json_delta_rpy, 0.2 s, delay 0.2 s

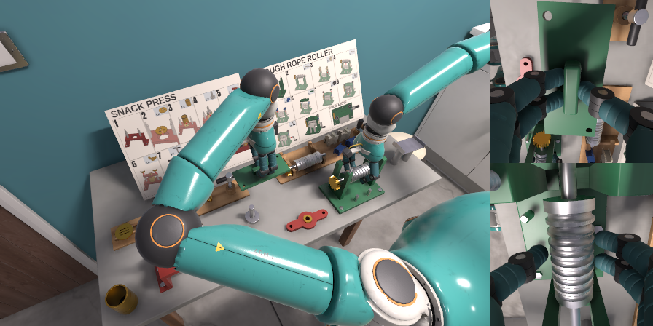R 388 -46 81, 1 3 -100, 100 0 1, 42, tips 0 -30 145, 12 29 146, -12 29 146. L 446 250 205, 2 -2 -100, 100 0 2, 8, tips 0 13 145, 12 -12 147, -12 -12 146. Base. Camera 54 446 726, 61 -24 -75, -41 -91 -5

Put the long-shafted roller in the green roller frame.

{"right": {"position": {"x": 0.4, "y": -0.6, "z": 36.4}, "grip": 0.35}, "left": {"grip": 0.00}}
